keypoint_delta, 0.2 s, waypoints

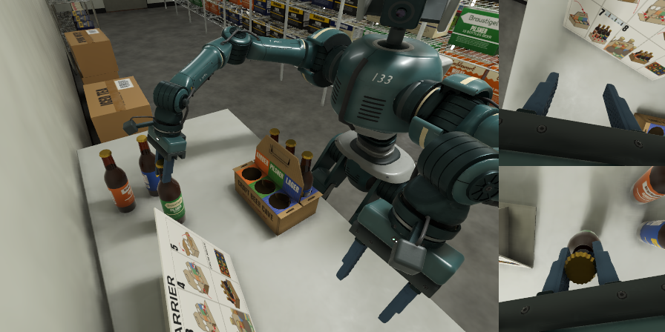R -221 494 539, -22 96 -19, -65 1 76, 29. L 167 386 182, -26 95 -17, -60 -2 80, 61. Base. Camera 1507, 1 65 76, 100 -1 0

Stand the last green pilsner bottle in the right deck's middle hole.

R502450500492500507504500492 L501499500500501501500501501 B500500500
